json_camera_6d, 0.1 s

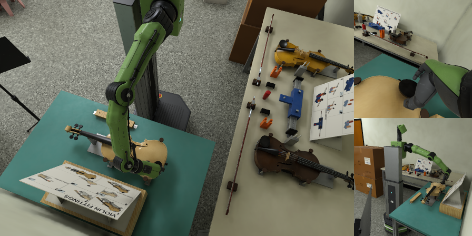R -107 244 1129, 6 21 98, 95 30 -12, 40, tips 15 9 124, 15 83 126, 6 44 67, -10 41 59. Base. Camera 1289, 3 -45 -89
{"arm": {"position": [-0.107, 0.244, 1.129], "rotation": [0.322, -0.930, 0.179, 0.945, 0.304, -0.120], "gripper": 0.040, "thumb": [0.015, 0.009, 0.124], "index": [0.015, 0.083, 0.126], "middle": [0.006, 0.044, 0.067], "ring": [-0.010, 0.041, 0.059]}, "base": [0.000, 0.000, 0.000]}

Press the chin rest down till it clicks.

{"arm": {"position": [-0.128, 0.236, 1.130], "rotation": [0.318, -0.937, 0.147, 0.946, 0.303, -0.116], "gripper": 0.040, "thumb": [0.015, 0.009, 0.124], "index": [0.015, 0.084, 0.126], "middle": [0.006, 0.044, 0.073], "ring": [-0.010, 0.040, 0.065]}, "base": [0.000, 0.000, 0.000]}
